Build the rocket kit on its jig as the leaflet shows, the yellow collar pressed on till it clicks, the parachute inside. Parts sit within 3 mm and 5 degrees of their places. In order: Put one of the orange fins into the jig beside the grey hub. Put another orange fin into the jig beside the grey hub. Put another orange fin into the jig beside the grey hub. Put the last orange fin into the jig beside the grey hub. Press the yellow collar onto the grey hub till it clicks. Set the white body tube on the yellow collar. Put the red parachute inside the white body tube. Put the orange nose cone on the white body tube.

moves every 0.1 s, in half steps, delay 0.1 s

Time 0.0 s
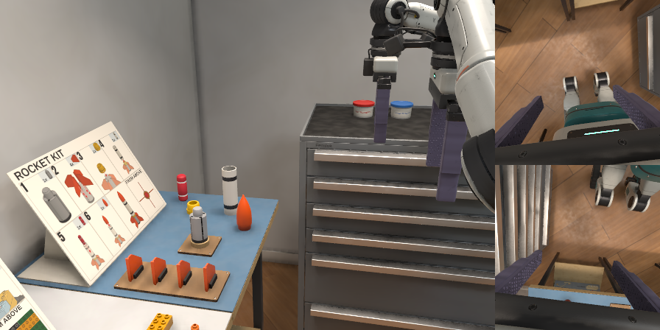C521 R574574494500600500474500404128e644528512 L573567407500600500526500597128e561535341

hold
R500496500 L500496500
R500486500e500486500 L500486500e500486500
R500474500e500472500 L500474500e500472500
R500462500e500462500 L500462500e500462500
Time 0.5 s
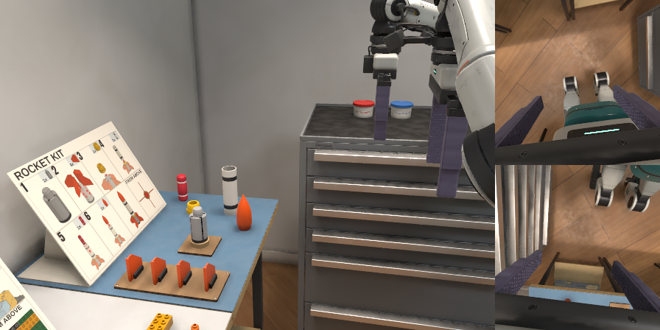C521 R574571494500600500474500404128e644527512 L573565407500600500526500596128e562534341

R500454500e498458498 L500454500e502458502
R500450500e498456498 L500450500e502456502
R500454500e500458498 L500454500e502456502
R500458500e500460500 L500458500e500458500
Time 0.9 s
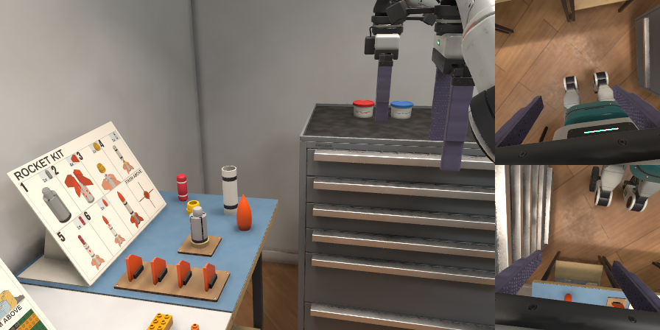C521 R574561494500600500474500403128e644517511 L573555407500600500526500597128e562525342

R500460500e500460500 L500460500e500460500
R500462500e500460500 L500462500e500460500
R500462500e500460500 L500462500e500460500
R500462500e500460500 L500462500e500460500
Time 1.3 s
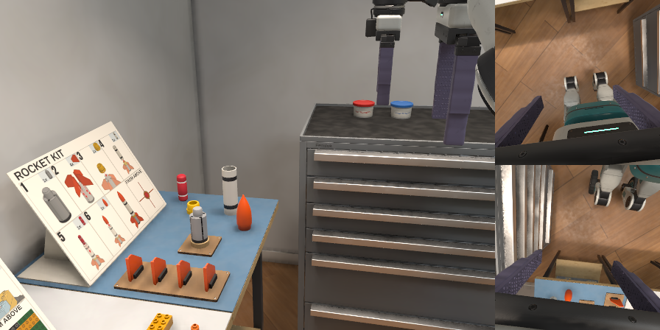C521 R574552494500600500474500403128e644508511 L573546407500600500526500597128e562515342

R500460500e500460500 L500460500e500462500
R500462500e500462500 L500462500e500462500
R500462500e500462500 L500464500e500462500
R500462500e500462500 L500462500e500462500
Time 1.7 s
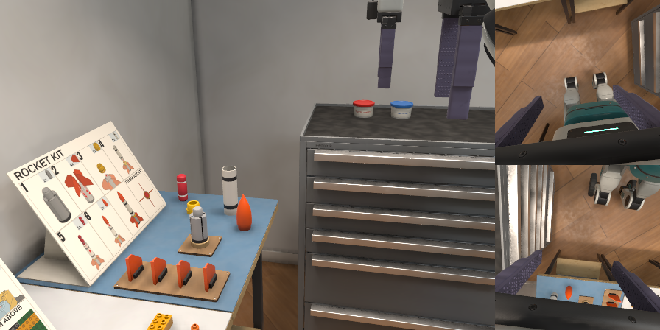C521 R574543494500600500474500403128e644499511 L573537407500600500526500597128e562506342

R500468500e502464502 L500468500e498464498
R500480500e501470506 L500480500e494470496
hold
hold
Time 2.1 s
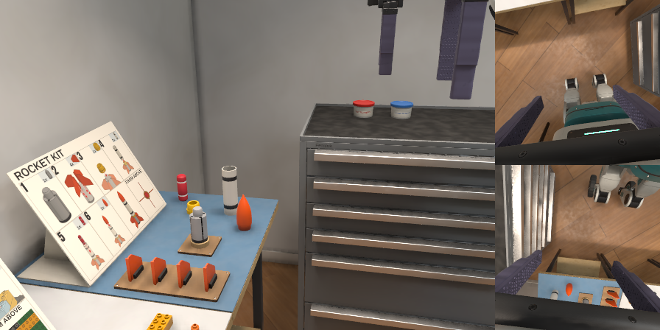C521 R574537494500600500474500404128e644492512 L573531407500600500526500597128e561499341

hold
hold
hold
B501500499
B506500491
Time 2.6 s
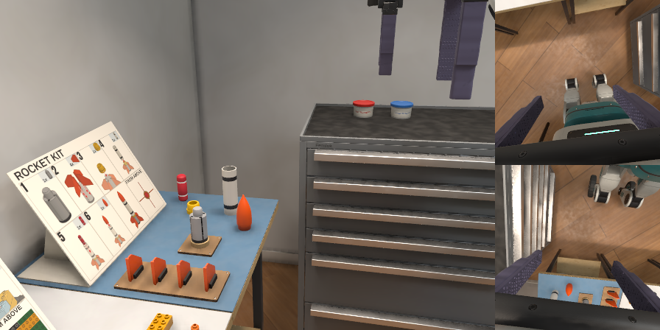C521 R574538494500600500474500404128e644491512 L573531407500600500526500597128e561498341

B515500477
L498500504 B524499462
R498502504 B532498450
B539498440
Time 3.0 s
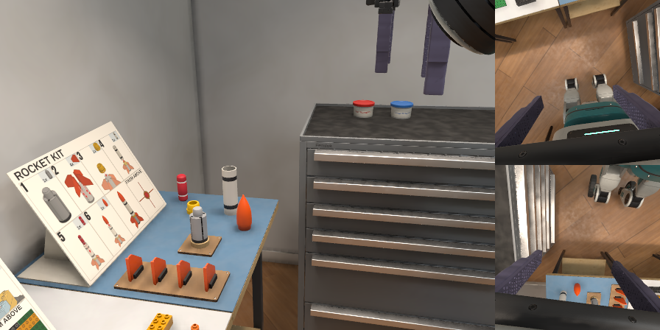C521 R576537502500600500466500406128e646491514 L566531416500600500534500594128e552498349

B543498434
R500500502 B544497431
B543497432
B540498437
